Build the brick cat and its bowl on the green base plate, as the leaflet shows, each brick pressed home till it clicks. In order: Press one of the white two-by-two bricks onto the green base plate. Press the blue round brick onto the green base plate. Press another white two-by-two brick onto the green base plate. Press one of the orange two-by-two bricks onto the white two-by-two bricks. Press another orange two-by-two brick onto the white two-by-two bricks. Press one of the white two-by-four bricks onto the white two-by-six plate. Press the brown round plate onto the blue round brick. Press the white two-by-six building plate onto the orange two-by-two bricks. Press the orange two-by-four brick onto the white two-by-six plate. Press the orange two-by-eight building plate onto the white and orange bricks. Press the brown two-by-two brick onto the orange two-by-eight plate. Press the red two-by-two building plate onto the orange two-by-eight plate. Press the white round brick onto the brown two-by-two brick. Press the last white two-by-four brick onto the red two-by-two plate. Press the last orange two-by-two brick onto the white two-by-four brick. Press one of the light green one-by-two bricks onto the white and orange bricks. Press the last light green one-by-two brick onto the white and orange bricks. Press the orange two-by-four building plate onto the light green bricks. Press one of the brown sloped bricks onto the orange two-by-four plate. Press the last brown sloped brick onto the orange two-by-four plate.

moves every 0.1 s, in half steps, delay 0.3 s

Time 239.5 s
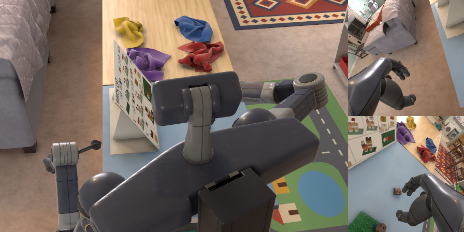C542 R528804596500600500485500599043t515518624i524576625m507576625r490540566l478539560e595723531 L408789509500600500550500413043t515482624i524424625m506425625r490459566l479461560e423791430

R502510536499566497500
R502520536500564500500
R499538537500562500500e412534527
R499560530500552500500
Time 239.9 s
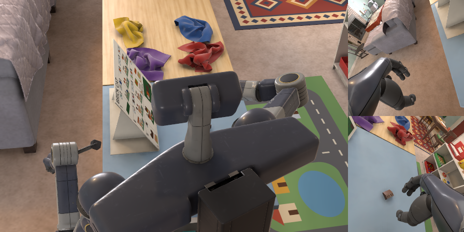C542 R528807607500600500540500592043t515518624i524576625m507576625r490540566l478539560e579731541 L408789509500600500550500413043t515482624i524424625m506425625r490459566l479461560e423791430

R500578516501532498500
R501576505501516498500
R502554501
R501528498
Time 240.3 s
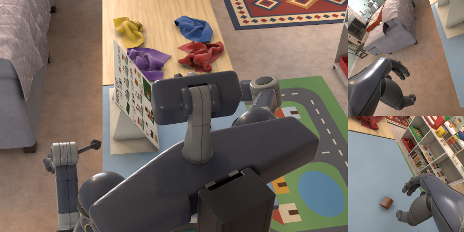C542 R528815614499600500573501569043t515518624i524576625m507576625r490540566l478539560e565737545 L408789509500600500550500413043t515482624i524424625m506425625r490459566l479461560e423790429

R502510497
hold
hold
hold
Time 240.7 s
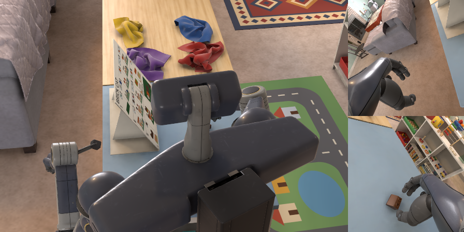C542 R528828615500600500577500563043t515518624i524576625m507576625r490540566l478539560e558745545 L408789509500600500550500413043t515482624i524424625m506425625r490459566l479461560e423790429

R501514498
R502532497500502500500e478514499
R502536497
R502526497
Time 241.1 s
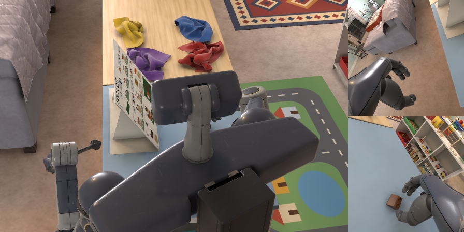C542 R529828615500600500577500564043t515518624i524576625m507576625r490540566l478539560e558746545 L408789509500600500550499413043t515482624i524424625m506425625r490459566l479461560e423790429

R500514496
hold
R501498498
hold
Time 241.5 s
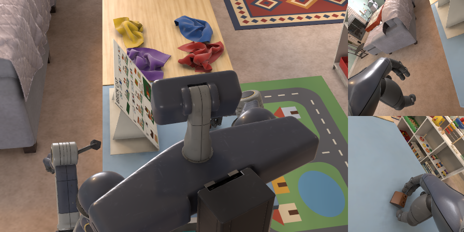C542 R529836614500600500578500563043t515518624i524576625m507576625r490540566l478539560e555749544 L408789509500600499550499413043t515482624i524424625m506425625r490459566l479461560e423790429

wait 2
Rt500505500i500495500m500495500
hold
Ri500495500m500495500
Rt500504500i500495500m500495500
Ri500495500m500495500
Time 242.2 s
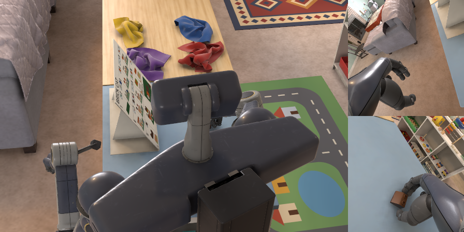C542 R529836615500600500578500563039t515520624i524574625m507574625r490540566l478539560e554749544 L408789509500600500550499413043t515482624i524424625m506425625r490459566l479461560e423790429

Rt500504500i500495500m500495500
Rt500499500i499500500m500495500
Rm500495500
Rm500495500
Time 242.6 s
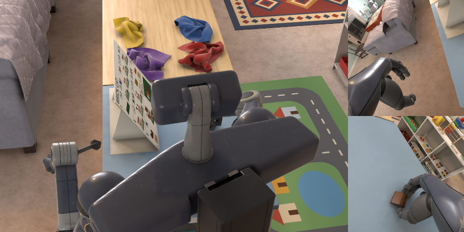C542 R529836615500600500578500563029t515524624i524568625m507567625r490540566l478539560e554749544 L408789509500600500550500413043t515482624i524424625m506425625r490459566l479461560e423790429

Rm500495500
Rm500495500
Rm500495500
Rm500495500
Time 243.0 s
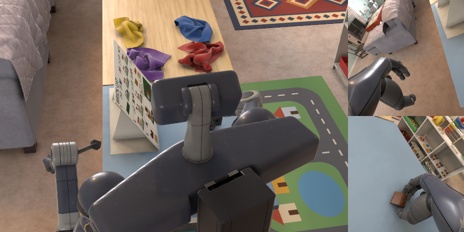C542 R529836615500600500578500563027t515523624i523569625m507561625r490540566l478539560e554749544 L408789509500600500550500413043t515482624i524424625m506425625r490459566l479461560e423790429

Rm500495500
Rm500495500
Rt500508499i500497500m500498499
Rt501519496i499491498m499494496r500501498l501500498
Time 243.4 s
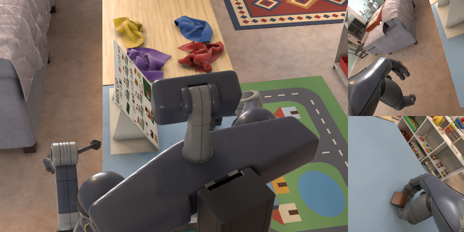C542 R529836615500600500578500563024t515523624i523569625m507555625r490540566l478539560e555749544 L408789509500600500550500413043t515482624i524424625m506425625r490459566l479461560e423790429

Rt503528491i499486496m499490493r500500497
R500488496500496500500t503526491i498484495m499490494l501500497
R501468491500490500500t505525492i498480494m499493497r500500497
R500440484500484500500i497477493m499498500r500500497l501500497
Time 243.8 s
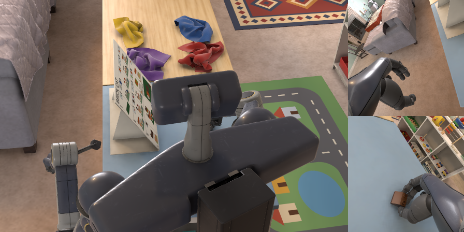C542 R529836615500600500578500563016t514528624i524569626m506549623r490541565l479539559e555749544 L408789509500600500550500413043t515482624i524424625m506425625r490459566l479461560e423790429

R501416478500476500500t506523492m500499501e563446502
R502402476500472500500r500500497l500500498e569436496
R501400475500470500500l500500498e562436492
R499400474499468502500e558438488
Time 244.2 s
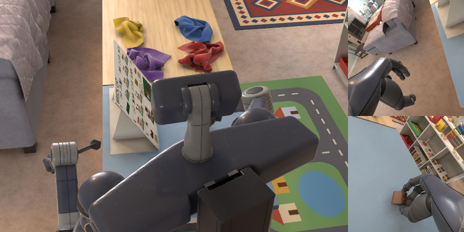C542 R529826612500600500571500570010t513532623i526570626m505543620r490540561l479539555e561745544 L408789509500600499550499413043t515482624i524424625m506425625r490459566l479461560e423790429

R499400474499468502500t507523491i495476492r500501498l500501498e557438482
R499404469500462500500e557444478
R499410462500452500500e561446466
R500430456500446500500r500501499l500501499e560452461
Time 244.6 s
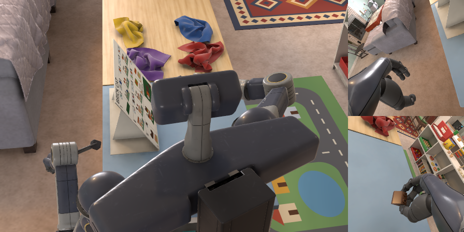C542 R529804607500600500553500585010t513531623i526570626m506543621r490540559l479539553e576731542 L408789509500600499550499413043t515482624i524424625m506425625r490459566l479461560e423790429

R500458452498442499500
R499478453497440501500
R499490453499440502500t507523491m500501500r499501499l500501499e553490452
R499496453502440501500e545490455
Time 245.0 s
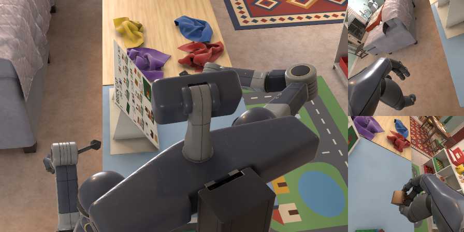C542 R529787599500600501518499598010t514531623i525570626m505543621r490541557l478541552e590718535 L408789509500600499550499413043t515482624i524424625m506425625r490459566l479461560e423790429

R499498451500440500500
R499500451499440502500
R499498453499440502500
R499498453500438500500
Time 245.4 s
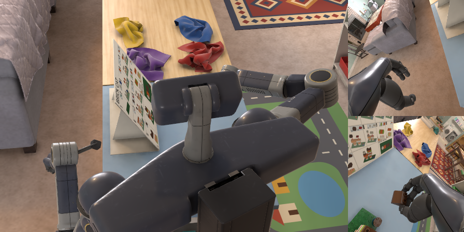C542 R529785589500600500472500596010t514531623i525570626m505543621r490542556l478542551e602715525 L408789509500600499550499413043t515482624i524424625m506425625r490459566l479461560e423790429

R499500453500438500500
R500500452500440500500e520538474
R500500452500440500500e516540481
R500498452500438500500e506542490
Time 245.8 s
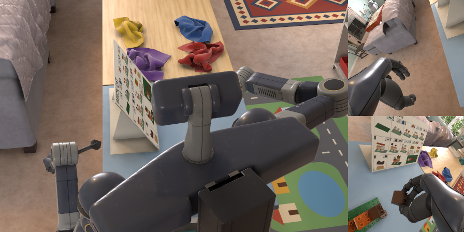C542 R529785578500600500431500573010t514531623i525570626m505543621r490542556l478542551e609717516 L408789509500600500550500413043t515482624i524424625m506425625r490459566l479461560e423790429

R499500453500438500500t508523491i496475491m500501501r500501500e503538495
R498506452500438500500
R499514451500438500500t508522492i496476492m500497498
R499532458500446500500
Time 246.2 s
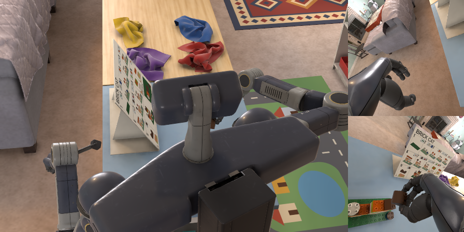C542 R529786567500600500404500529011t514531623i525570626m505543621r490542556l478542551e612727511 L408789509500600499550499413043t515482624i524424625m506425625r490459566l479461560e423790429

R499558469500462500500e486536513
R499564481498478499500e487530511
R501548491i496475492m500500501e493522505
R500528496501498498500
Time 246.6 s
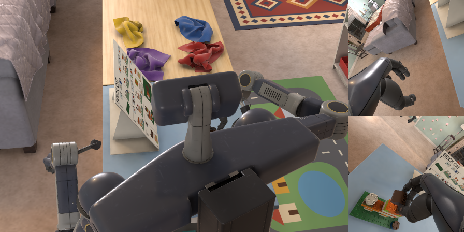C542 R528791559499600500400499492010t517531624i524570626m506541619r490543556l478542551e611734512 L408789509500600500550500413043t515482624i524424625m506425625r490459566l479461560e423790430

Rt503523491m500501501
hold
hold
R497480498500508500500
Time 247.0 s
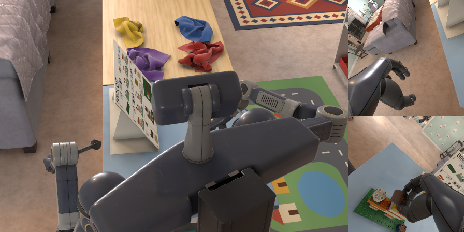C542 R529801557500600500401500485010t518530624i522571626m505541620r490543556l478542551e610739513 L408789509500600499550499413043t515482624i524424625m506425625r490459566l479461560e423790429

R490468497500518500500
R478482494500536500500
R468504491500552500500t502523492e510478492
R466520491500558500500
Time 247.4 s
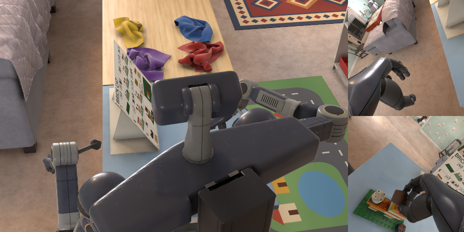C542 R528798557500600500401500490010t517531624i522571626m505541620r490543556l478542551e610738512 L408789509500600499550499413043t515482624i524424625m506425625r490459566l479461560e423790429

R466526491500558500500
R465528489500558500500e492514509
R465528489502556501500e486556504
R464530490502558501500e478586501
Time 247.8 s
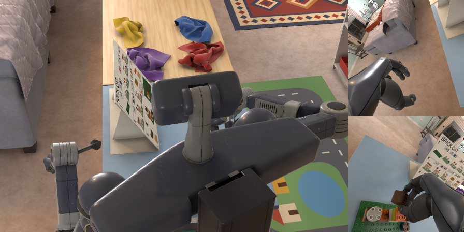C542 R520801556501600499406501533010t515531624i522571626m505541620r490543556l478542551e611732512 L408789509500600500550500413043t515482624i524424625m506425625r490459566l479461560e423790429

R463530492500562500500
R462530494500564500500
R462532494503564499500
R465532493501564498500
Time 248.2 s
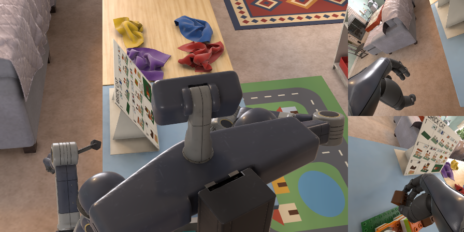C542 R513807554500600499425500566010t515531624i522570626m505541620r490543556l478542551e608743513 L408789509500600499550499413043t515482624i524424625m506425625r490459566l479461560e423790429

R466532491501566498500
R464534490501564498500e404576509
R463534492498564499500e401562507
R465534493498564499500e397554502
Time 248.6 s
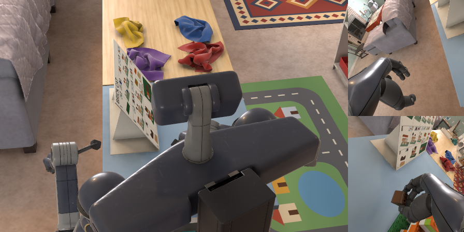C542 R505814553499600500465500594010t515531624i522570626m505541620r490543556l478542551e595767513 L408789509500600500550500413043t515482624i524424625m506425625r490459566l479461560e423790429

R464536490501564498500e398546501
R467540490501560498500e405534500
R468546491500556500500e415520499
R479546492500540500500
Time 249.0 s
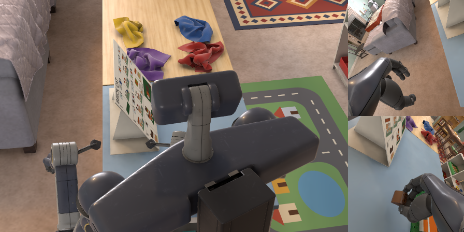C542 R496821552499600500514500599010t515531624i522570626m505541620r490543556l478542551e573782514 L408789509500600499550499413043t515482624i524424625m506425625r490459566l479461560e423790429

R490540494500520500500
R497524498500508500500t503523492m500502501
R501508498
hold
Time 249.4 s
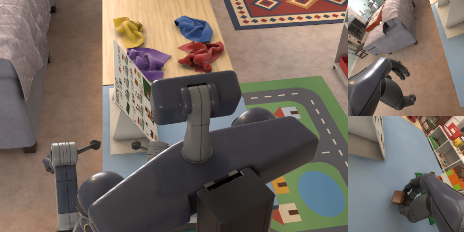C542 R491831550500600500548500588010t515531624i522570626m505541620r490543556l478542551e556787513 L408789509500600500550499413043t515482624i524424625m506425625r490459566l479461560e423790429

hold
R501500498
R501506498500498500500
R501512498
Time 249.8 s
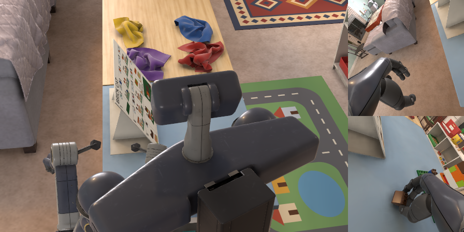C542 R490833550500600500549500587010t514531624i522570626m505541620r490543556l478542551e554788512 L408789509500600500550500413043t515482624i524424625m506425625r490459566l479461560e423790429

R503512499500498500500
R502508501
hold
R501502498t505522492i499477492
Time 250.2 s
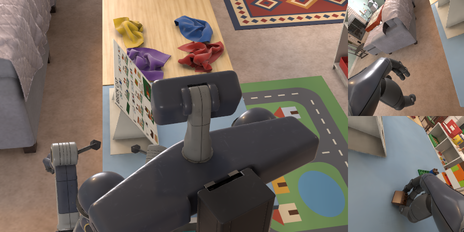C542 R490835550500600500548500587010t514531624i522570626m505541620r490543556l478542551e554788512 L408789509500600500550499413043t515482624i524424625m506425625r490459566l479461560e423790429

Ri499475491
hold
Rt504517495i498482495
Rt502506499i498494499m500499500
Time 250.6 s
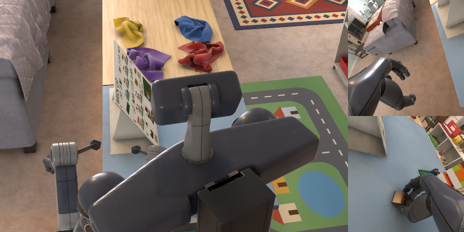C542 R490836550500600500548500588010t514531624i523570626m505542620r490543556l478542551e554788511 L408789508500600500550500413043t515482624i524424625m506425625r490459566l479461560e423790429

Rt500499500i499501500m500501500
Rt500498500i499503500m500502500
Rt500498499i499504500m500504500
Rt501497500i499505500m500505501
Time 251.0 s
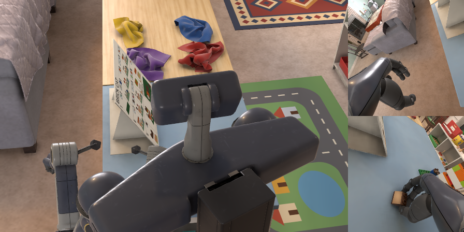C542 R490836550500600500548500588012t513529624i524570626m505542620r490543556l478542551e554788511 L408789509500600500550500413043t515482624i524424625m506425625r490459566l479461560e423790429

Rt501489500i499513500m500523504r500498503l501498504
Ri500515499m501527504r500498506l500499503
Rt501493500i500515499m501523503r500499504l501498506
Rm501513502r500500502
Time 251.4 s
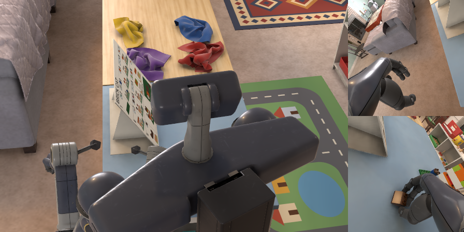C542 R490836550500600500548500588019t514526624i523573626m505546620r490543556l478542551e554788511 L408789509500600500550500413043t515482624i524424625m506425625r490459566l479461560e423790429

Rt501500501r500500502l500500503
R501498498i501494501m500503501l500500502
R501496498i501490501r500499505l500500503
R500494500t501504500i500497501m500499500l501499502
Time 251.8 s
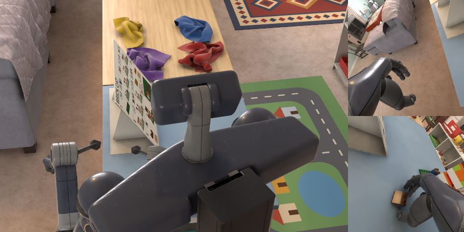C542 R490836550500600500548500588049t514517624i523589625m506573625r490541561l479539557e554788511 L408789509500600500550500413043t515482624i524424625m506425625r490459566l479461560e423790429

R500490500t501511498i499497500m500496499r500500501l501500499
R501476498t501518496i499495499m500492497r500500497
R501462498t499496500i500496500m500502500r500500501l500500501
R503460499i501495500r500500502l500500502
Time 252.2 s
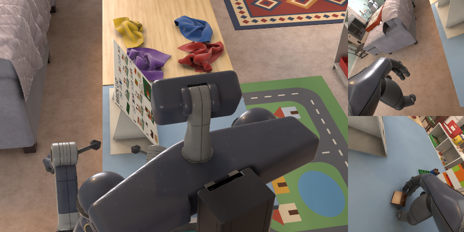C542 R490835550500600500548500588044t515519625i524583626m506575625r490540566l479539560e554788512 L408789509500600500550499413043t515482624i524424625m506425625r490459566l479461560e423790429

R501466498t499488502r500500502e497490517
R501480498
Ri500499500
hold
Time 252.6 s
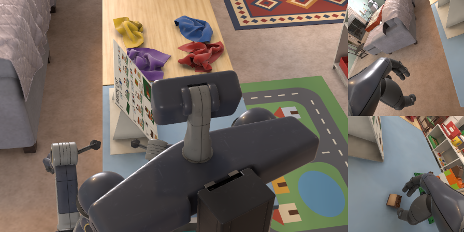C542 R490828550500600500548500588041t515520624i524577625m506575625r490540566l479539560e554787513 L408789509500600500550500413043t515482624i524424625m506425625r490459566l479461560e423790429

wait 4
R503500499
hold
hold
hold
Re496508491
Re489520471
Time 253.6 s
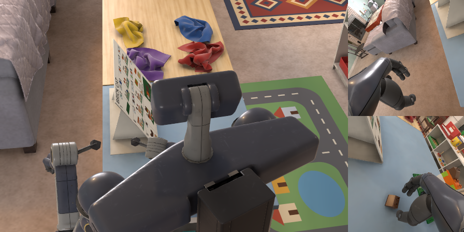C542 R491826551500600500548500588043t515518624i524576625m506575625r490540566l479539560e554786514 L408789509500600500550500413043t515482624i524424625m506425625r490459566l479461560e423790429

R499498497e486526457
Re484524456
Re483522458
R503500499e484520460
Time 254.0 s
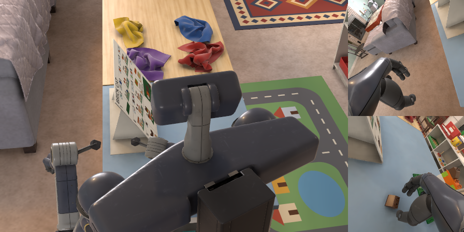C542 R490826550500600500548500588043t515518624i524576625m506575625r490540566l479539560e552790509 L408789509500600500550500413043t515482624i524424625m506425625r490459566l479461560e423790429

Re488512472
hold
hold
hold
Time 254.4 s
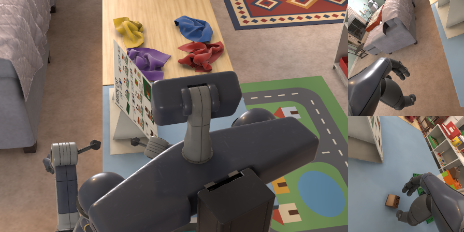C542 R491826550500600500548500588043t515518624i524576625m506575625r490540566l479539560e550793502 L408789509500600500550500413043t515482624i524424625m506425625r490459566l479461560e423790429

R503492499500490500500
R500484500500476500500
R500488500502458501500
R501496498502444501500
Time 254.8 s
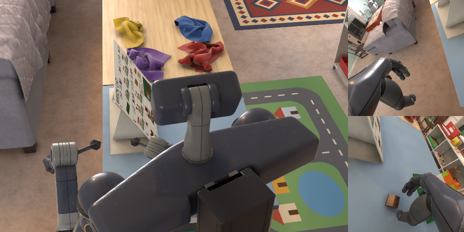C542 R491826550500600500547500588043t515518624i524576625m506575625r490540566l479539560e549794500 L408789509500600500550499413043t515482624i524424625m506425625r490459566l479461560e423790429

R501498498500438500500e529512443
R500500500500438500500
R500502500500438500500
R498502499502438501500
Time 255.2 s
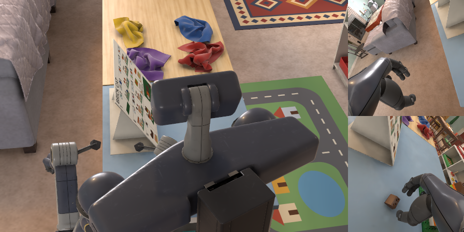C542 R490824551500600500514500599043t515518624i524576625m506575625r490540566l479539560e554796493 L408789509500600500550499413043t515482624i524424625m506425625r490459566l479461560e423790429

R500500500502438501500e496504456
R500498500502438501500
R501500503502438501500
R500502500500438500500
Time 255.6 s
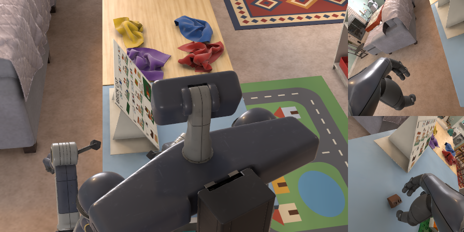C542 R490825551500600500467500594043t515518624i524576625m506575625r490540566l479539560e556798479 L408789509500600500550499413043t515482624i524424625m506425625r490459566l479461560e423790429

R502502501500438500500e554484559
R502502501500438500500
R503502499500438500500
R500500500500438500500
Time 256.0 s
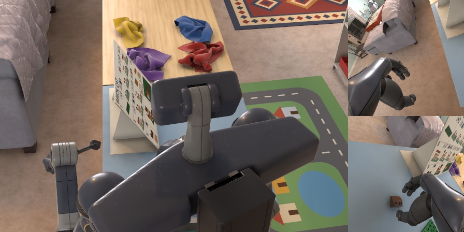C542 R489825551500600500427500568043t515518624i524576625m506575625r490540566l479539560e560797480 L408789509500600500550500413043t515482624i524424625m506425625r490459566l479461560e423790429

R500500500500438500500
R500500500500438500500
R498500499500438500500
R498502499499438502500
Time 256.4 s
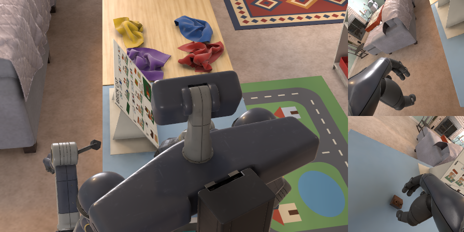C542 R489825552500600500404500527043t515518624i524576625m506575625r490540566l479539560e571792495 L408789509500600500550500413043t515482624i524424625m506425625r490459566l479461560e423790429

R500502500499438502500
R498500499502438501500e485462565
R498500499502438501500
R500502500500438500500
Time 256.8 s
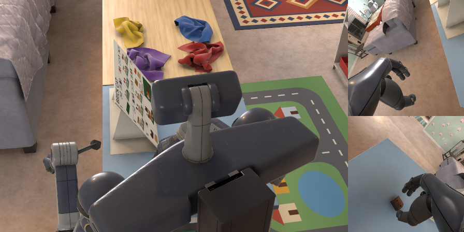C542 R489826552500600500402500479043t515518624i524576625m506575625r490540566l479539560e573784510 L408789509500600500550500413043t515482624i524424625m506425625r490459566l479461560e423790429

R500500500500438500500
R498500499500440500500
R498502499500444500500
R498502499500448500500
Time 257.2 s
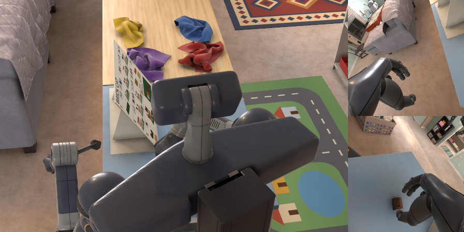C542 R489827552500600500423500436043t515518624i524576625m506575625r490540566l479539560e568776524 L408789509500600500550500413043t515482624i524424625m506425625r490459566l479461560e423790429

R501504498500462500500e464474525
R501506498500476500500
hold
R501500498503498499500
